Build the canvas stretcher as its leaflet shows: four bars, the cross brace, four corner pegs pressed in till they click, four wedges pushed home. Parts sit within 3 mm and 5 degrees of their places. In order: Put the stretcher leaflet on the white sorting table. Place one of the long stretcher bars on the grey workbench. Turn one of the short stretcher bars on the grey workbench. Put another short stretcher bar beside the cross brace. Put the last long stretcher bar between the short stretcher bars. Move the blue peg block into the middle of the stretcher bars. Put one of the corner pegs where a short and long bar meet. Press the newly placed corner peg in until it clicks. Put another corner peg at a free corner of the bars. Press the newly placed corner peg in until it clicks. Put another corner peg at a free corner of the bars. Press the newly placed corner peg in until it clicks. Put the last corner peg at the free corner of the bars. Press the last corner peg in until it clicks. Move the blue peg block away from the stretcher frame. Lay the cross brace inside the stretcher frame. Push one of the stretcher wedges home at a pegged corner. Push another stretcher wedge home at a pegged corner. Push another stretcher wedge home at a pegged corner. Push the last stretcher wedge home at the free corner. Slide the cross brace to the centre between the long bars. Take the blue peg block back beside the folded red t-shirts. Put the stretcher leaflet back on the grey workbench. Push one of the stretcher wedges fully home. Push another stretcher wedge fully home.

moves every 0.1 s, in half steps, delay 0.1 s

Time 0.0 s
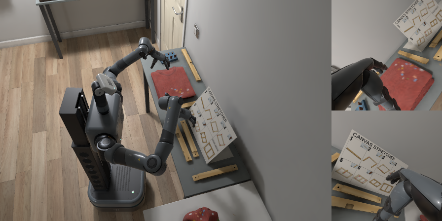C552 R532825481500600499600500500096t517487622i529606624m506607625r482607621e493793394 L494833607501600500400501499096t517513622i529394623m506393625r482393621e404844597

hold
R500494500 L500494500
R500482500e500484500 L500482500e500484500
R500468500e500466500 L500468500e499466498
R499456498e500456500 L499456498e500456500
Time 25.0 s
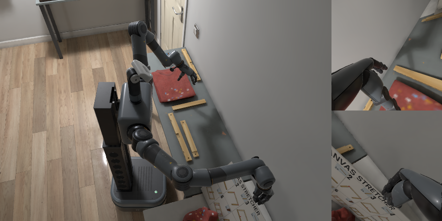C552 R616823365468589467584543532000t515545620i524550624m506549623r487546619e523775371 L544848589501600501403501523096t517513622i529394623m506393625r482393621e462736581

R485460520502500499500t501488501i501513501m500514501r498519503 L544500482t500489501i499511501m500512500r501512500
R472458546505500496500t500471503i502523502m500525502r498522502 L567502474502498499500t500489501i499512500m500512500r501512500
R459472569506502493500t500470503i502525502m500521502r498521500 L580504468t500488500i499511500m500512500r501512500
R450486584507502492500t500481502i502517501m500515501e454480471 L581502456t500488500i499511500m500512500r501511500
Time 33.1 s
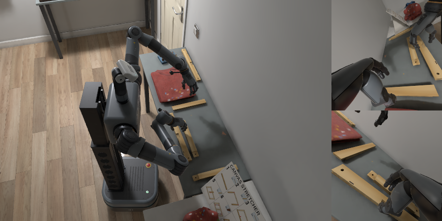C552 R525877503500600500595500532044t517516623i526577625m506577625r485577621e521817406 L546850568502600501430501571055t517489624i527418625m506417625r484417621e454758599

hold
R500502500
hold
R500500500 L498500501
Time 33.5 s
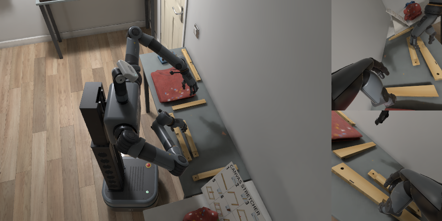C552 R526878503500600500595500532044t517516623i526577625m506577625r485577621e521818406 L546850568501600501430500571055t517489624i527418625m506417625r484417621e454758599

hold
hold
R504518500
R511536499500502500500
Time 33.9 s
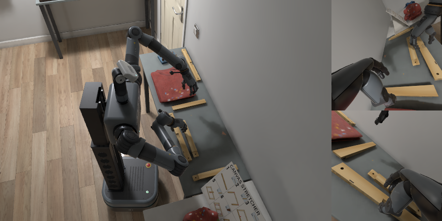C552 R526879503500600500595500532044t517516623i526577625m506577625r485577621e521818406 L546850568501600501430500571055t517489624i527418625m506417625r484417621e454758599

R509538500
R503530501
R499518498
hold
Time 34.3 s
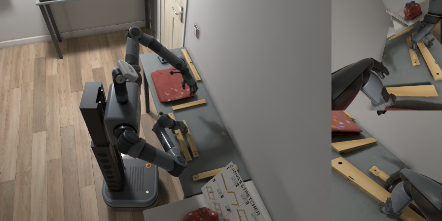C552 R527886503500600500595500531044t517516623i526577625m506577625r485577621e520821407 L546850568501600501430500571055t517489624i527418625m506417625r484417621e454758599

hold
hold
Rt500495500i501506499m500506500r499506500
Rt500493500i501507499m500507500r499507500
Ri501506500m500506500
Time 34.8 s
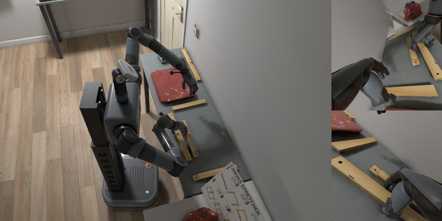C552 R527886503500600500595500531049t517514623i527580625m506580625r484580621e519822407 L546850568501600501430500571055t517489624i527418625m506417625r484417621e454758599

Rr500503500
hold
Rm500501500
hold
Rm500501500
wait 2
Rt500506500i500495500m500495500r500495500
hold
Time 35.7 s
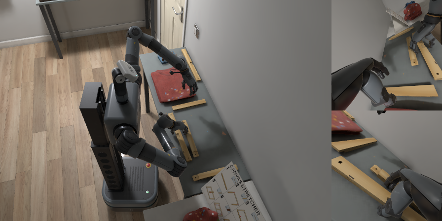C552 R527886503500600500595500531058t517510623i527584625m506584624r484584621e519822407 L546850568501600501430500571055t517489624i527418625m506417625r484417621e454758599

Ri500495500m500495500r500495500
Rt500503500i500498500m500499500r500496500
Rt501516498i499491499m500496499
Rt500501500i500498500m500499500
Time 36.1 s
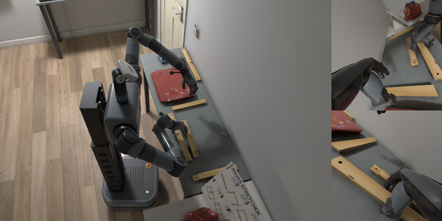C552 R527886503500600500595500531046t517516623i526578625m506579624r485578621e519822407 L546850568501600501430500571055t517489624i527418625m506417625r484417621e454758599

Rt501512498i499492499m500494499
Rt500494501i500502500m500500501
Ri500503500
Rt500492501
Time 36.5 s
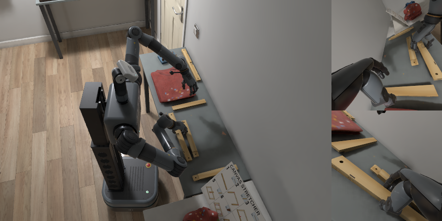C552 R527886503500600500595500531037t517521623i526574624m506575624r485577621e519822407 L546850568501600501430500571055t517489624i527418625m506417625r484417621e454758599

Rt500497500
hold
hold
R500506500
R501510502500498500500
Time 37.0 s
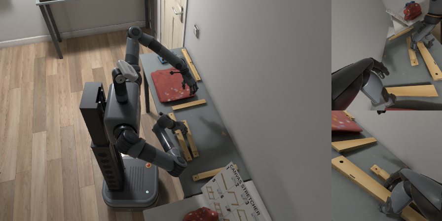C552 R527887503500600500595500531044t517517623i526577624m506577625r485577621e519822407 L546850568501600501430500571055t517489624i527418625m506417625r484417621e454758599

R501508502
hold
Rm500501500
hold
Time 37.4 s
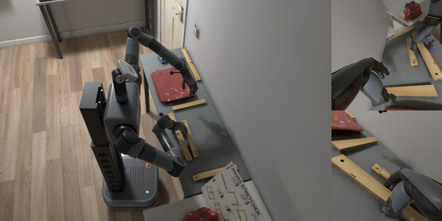C552 R527888503501600500595499532043t517517623i526577624m506576625r485577621e519822407 L546850568501600501430500571055t517489624i527418625m506417625r484417621e454758599

Rt500501500i500499500m500499499r500499500
Rt500507500i499494500m500493500r501493500
Rt500512500i499489500m500488500r501488500
Rt500511500i499489500m500489500r501489500
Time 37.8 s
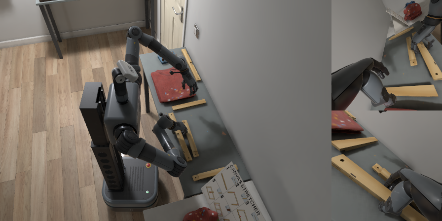C552 R527888503500600500595500532036t517520623i526573625m506572625r485572621e519822407 L546850568501600501430500571055t517489624i527418625m506417625r484417621e454758599

Rt501508498i500497499m500499499r500498499
Rt503526492i499491497m500497497r500498499
Rt505540484i499483494m500492496r500497499
Rt504539484i498479493m500489496r500493498
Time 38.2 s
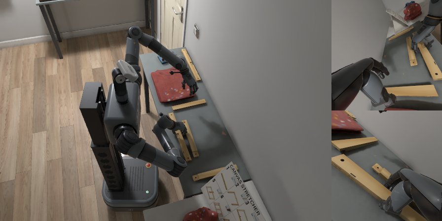C552 R527888503500600500595500532031t517524623i526571625m506570624r485570621e519822407 L546850568501600501430500571055t517489624i527418625m506417625r484417621e454758599

Rt504539483i498476492m500486495
hold
hold
R499474498e508484498
R502448499e514472496
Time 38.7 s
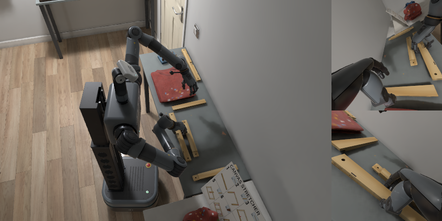C552 R527888503500600500595500532030t517524623i526570625m506570624r485570621e519822407 L546850568501600501430500571055t517489624i527418625m506417625r484417621e454758599

R508430503e514468496
R520426506e513468500
R551450512e513470505
R582478520500502500500e512476512
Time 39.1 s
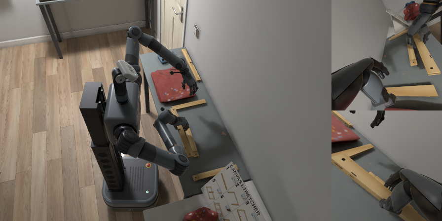C552 R531873504500600500595500532030t517524623i526570625m506570624r485569621e522816406 L546850568501600501430500571055t517489624i527418625m506417625r484417621e454758599

R597494524e511482519
R599498525500502500500e511486524
R599498525e510490531
R598498526e509488533
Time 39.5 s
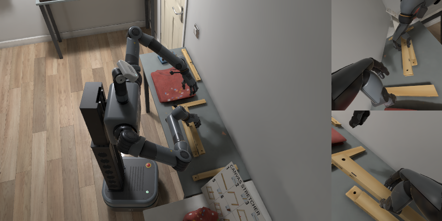C552 R552872509500600500595500530030t517524623i526570625m506570624r485569621e525811410 L546850568501600501430500571055t517489624i527418625m506417625r484417621e454758599

R599498525501502497500e508488538
R599500523e507492543
R596504522500502500500e505494548
R587512522e501498550
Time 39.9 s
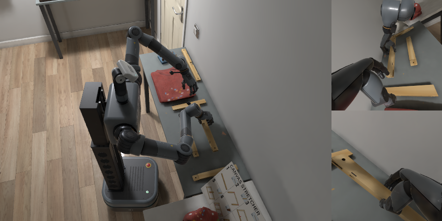C552 R574872515500600500596500529030t517524623i526570625m506570624r485569621e527809419 L546850568501600501430500571055t517489624i527418625m506417625r484417621e454758599

R558530515e496512539
R525548506e491522524
R507552501e491522513 L499498498
R502542499
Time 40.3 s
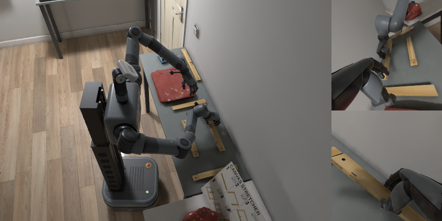C552 R585880517499600500596501529030t517524623i526570625m506570624r485569621e526811428 L546850568501600501430500571055t517489624i527418625m506417625r484417621e454758599

R497526499
R497512499
R500502500
hold
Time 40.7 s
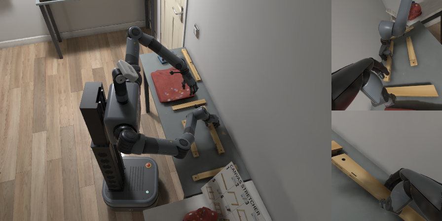C552 R584885517500600500596500529030t517524623i526570625m506570624r485569621e525814429 L546850568501600501430500571055t517489624i527418625m506417625r484417621e454758599

hold
hold
R500506500499498498500
R502514499499496498500
R502516499500494500500
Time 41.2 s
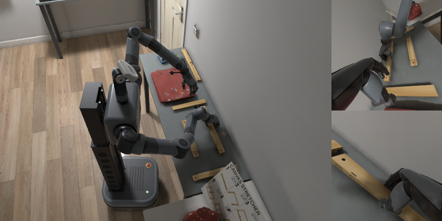C552 R585886517500600500595500530030t517524623i526570625m506570624r485569621e525814429 L546850568501600501430500571055t517489624i527418625m506417625r484417621e454758599

R502514499
R500508500500498500500
hold
hold
